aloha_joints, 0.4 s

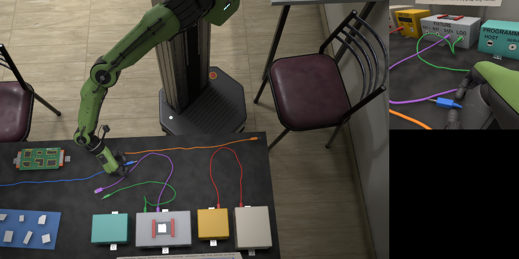R joints -43 52 38 53 98, 111 -589 -3, 31 45 -84, 82 -57 0, 11, tips 18 29 106, 17 65 107, 6 44 74, -10 40 66. Torso joints 745. Base. Camera 630 -715 1471, -26 27 -93, 75 67 -2
[-0.747, 0.906, 0.659, 0.933, 1.712, 0.11, 0.018, 0.029, 0.106, 0.017, 0.065, 0.107, 0.006, 0.044, 0.074, -0.010, 0.040, 0.066, 0.745, 0.000, 0.000, 0.000]

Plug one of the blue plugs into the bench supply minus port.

[-0.756, 0.905, 0.696, 0.910, 1.712, 0.13, 0.017, 0.028, 0.107, 0.017, 0.066, 0.108, 0.006, 0.044, 0.074, -0.010, 0.041, 0.066, 0.747, 0.000, 0.000, 0.001]
